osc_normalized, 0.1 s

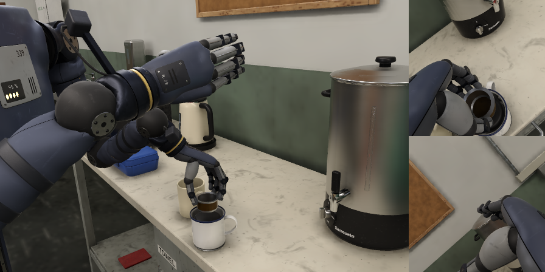R 513 -70 482, 2 100 1, 96 -2 29, 96, tips 15 -12 123, 21 106 124, 4 106 125, -13 107 122, -28 104 102. L 475 122 128, 12 -20 -97, -86 -51 0, 48, tips 15 -14 125, 21 -76 126, 3 -77 126, -12 -70 122, -28 -72 110. Camera 633 -652 531, -19 93 -30, 98 18 -6

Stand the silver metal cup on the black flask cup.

[0.000, 0.000, 0.000, 0.000, 0.000, 0.000, -1.00, 0.000, 0.000, 0.000, 0.000, 0.000, 0.000, 0.000, 0.000, 0.000, 0.000, 0.000, 0.000, 0.000, 0.000, 0.000, -0.002, 0.000, -0.034, 0.000, 0.000, 0.000, 0.32, 0.000, 0.000, 0.000, 0.000, 0.000, 0.000, 0.000, 0.000, 0.000, 0.000, 0.000, 0.000, 0.000, 0.000, 0.000]
